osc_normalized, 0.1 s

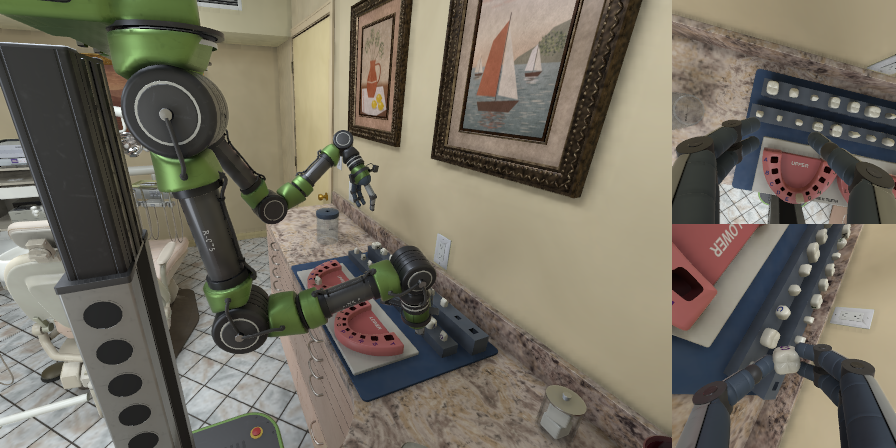R 575 -230 129, 63 51 -59, 36 48 80, 20, tips 0 -17 144, 12 20 146, -12 20 146. L 634 223 267, 26 0 -97, 13 -99 4, 52, tips 0 35 145, 12 -34 147, -12 -34 147. Base. Camera 108 -760 634, 35 86 -37, 93 -38 1

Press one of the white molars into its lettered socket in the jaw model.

[-0.047, 0.016, 0.001, -0.103, -0.026, 0.192, 0.92, 0.000, 0.000, 0.000, 0.000, 0.000, 0.000, 0.000, 0.000, 0.000, 0.000, 0.000, 0.000, 0.000, 0.000, 0.000, 0.17, 0.000, 0.000, 0.000, 0.000, 0.000, 0.000, 0.000, 0.000, 0.000, 0.000, 0.000, 0.000]
